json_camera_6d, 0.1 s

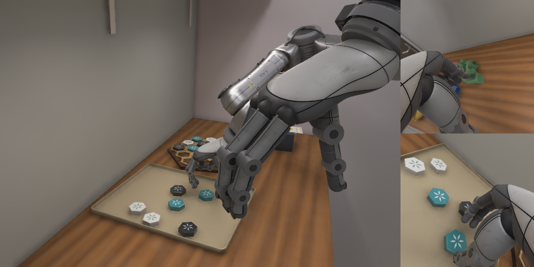R 18 144 930, -4 93 36, -96 -13 24, 49, tips 13 18 134, 26 83 136, 7 83 135, -11 43 71. L 85 51 333, -4 93 36, 95 -8 31, 104, tips 9 10 133, 25 -112 135, 6 -113 135, -11 -113 131. Base. Camera 514, 4 -93 -36
{"right": {"position": [0.018, 0.144, 0.930], "rotation": [-0.270, 0.332, -0.904, -0.962, -0.134, 0.238], "gripper": 0.049, "thumb": [0.013, 0.018, 0.134], "index": [0.026, 0.083, 0.136], "middle": [0.007, 0.083, 0.135], "ring": [-0.011, 0.043, 0.071]}, "left": {"position": [0.085, 0.051, 0.333], "rotation": [-0.316, -0.350, 0.882, 0.948, -0.076, 0.309], "gripper": 0.104, "thumb": [0.009, 0.010, 0.133], "index": [0.025, -0.112, 0.135], "middle": [0.006, -0.113, 0.135], "ring": [-0.011, -0.113, 0.131]}, "base": [0.000, 0.000, 0.000]}

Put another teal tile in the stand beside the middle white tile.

{"right": {"position": [0.018, 0.150, 0.933], "rotation": [-0.272, 0.330, -0.904, -0.961, -0.134, 0.240], "gripper": 0.049, "thumb": [0.013, 0.017, 0.134], "index": [0.026, 0.083, 0.136], "middle": [0.007, 0.084, 0.135], "ring": [-0.011, 0.043, 0.071]}, "left": {"position": [0.085, 0.051, 0.333], "rotation": [-0.316, -0.350, 0.882, 0.948, -0.077, 0.309], "gripper": 0.104, "thumb": [0.009, 0.010, 0.133], "index": [0.025, -0.112, 0.135], "middle": [0.006, -0.113, 0.135], "ring": [-0.011, -0.113, 0.131]}, "base": [0.000, 0.000, 0.000]}
